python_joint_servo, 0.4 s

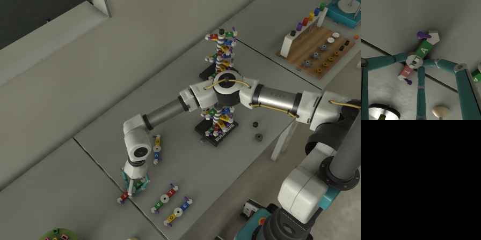R joints 89 -12 -104 55 -80 60 63, 511 334 775, -1 30 -95, -100 -3 0, 21, tips 0 -35 199, 6 5 199, -6 5 200. Torso joints 289. Base. Camera 35 449 1936, 42 -35 -84, -70 -71 -6
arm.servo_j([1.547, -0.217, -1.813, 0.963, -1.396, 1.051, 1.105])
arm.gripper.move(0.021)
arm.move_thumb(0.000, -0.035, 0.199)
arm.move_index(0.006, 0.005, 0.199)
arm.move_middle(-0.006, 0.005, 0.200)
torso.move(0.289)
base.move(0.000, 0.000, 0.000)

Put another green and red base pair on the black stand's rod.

arm.servo_j([1.575, -0.196, -1.802, 1.004, -1.391, 1.064, 1.124])
arm.gripper.move(0.006)
arm.move_thumb(0.000, -0.026, 0.197)
arm.move_index(0.004, -0.004, 0.197)
arm.move_middle(-0.003, -0.003, 0.197)
